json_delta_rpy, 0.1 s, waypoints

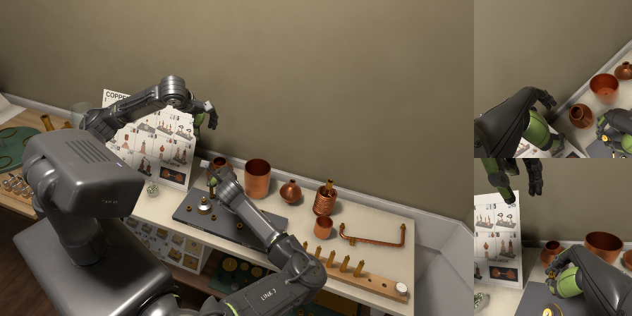R 474 180 105, -12 67 -74, 97 22 4, 6, tips 15 36 124, 24 54 125, 6 58 126, -10 43 56, -22 42 51. L 517 242 267, 0 0 -100, -98 -19 0, 58, tips 15 -10 124, 23 -83 126, 6 -83 125, -10 -40 66, -21 -39 60. Base. Camera -34 -410 909, 55 51 -67, 68 -73 1

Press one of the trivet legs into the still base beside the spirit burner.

{"right": {"position": {"x": -0.2, "y": -0.2, "z": -7.1}, "rotation": {"roll": 0.0, "pitch": 0.2, "yaw": -0.1}, "grip": 0.00, "thumb": {"thumb_x": -0.4, "thumb_y": 13.0, "thumb_z": -4.7}, "index": {"index_x": -1.2, "index_y": -5.0, "index_z": -1.9}, "middle": {"middle_x": 0.2, "middle_y": -7.4, "middle_z": -3.4}, "ring": {"ring_x": 0.3, "ring_y": -0.6, "ring_z": 0.0}, "little": {"little_x": 0.9, "little_y": -1.3, "little_z": 0.6}}, "left": {"position": {"x": 0.1, "y": 0.2, "z": -0.1}, "grip": 0.61, "thumb": {"thumb_x": 0.1, "thumb_y": -0.1, "thumb_z": 0.0}, "index": {"index_x": 0.9, "index_y": -0.8, "index_z": 0.0}, "middle": {"middle_x": 0.0, "middle_y": -0.5, "middle_z": 0.0}, "ring": {"ring_x": -0.1, "ring_y": -0.1, "ring_z": -0.8}, "little": {"little_x": -0.6, "little_y": 0.2, "little_z": -0.7}}, "base": {"forward": 0.1, "left": 0.0, "turn_left": 0.0}}
